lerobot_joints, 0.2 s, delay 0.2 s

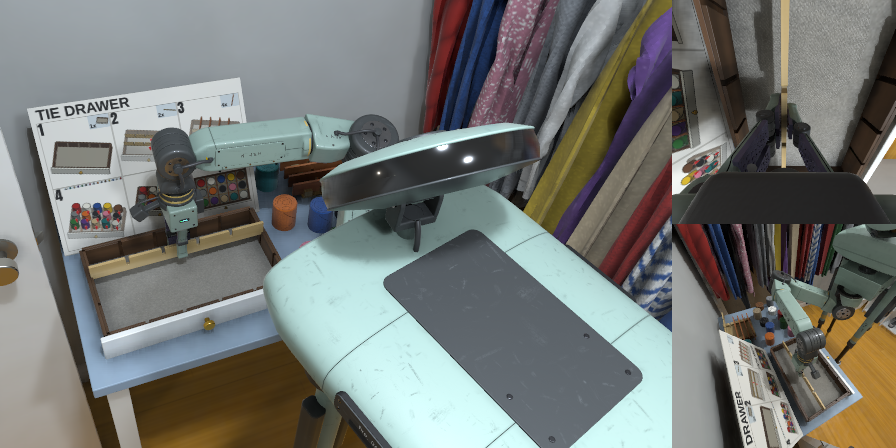R joints 50 107 -78 121 -70 91 -6, 612 91 63, 0 0 -100, -98 20 0, 5. Torso joints 581. Base. Camera -184 469 1056, 49 -50 -72, -61 -78 12
{"j1.pos": 50.4, "j2.pos": 106.7, "j3.pos": -78.3, "j4.pos": 120.8, "j5.pos": -69.7, "j6.pos": 91.1, "j7.pos": -6.2, "grip.pos": 4, "t1.pos": 580.9, "forward.pos": 0.0, "left.pos": 0.0, "turn_left.pos": 0.0}

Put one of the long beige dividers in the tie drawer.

{"j1.pos": 50.2, "j2.pos": 105.1, "j3.pos": -81.3, "j4.pos": 122.3, "j5.pos": -72.7, "j6.pos": 89.0, "j7.pos": -5.7, "grip.pos": 0, "t1.pos": 580.9, "forward.pos": 0.0, "left.pos": 0.0, "turn_left.pos": 0.0}
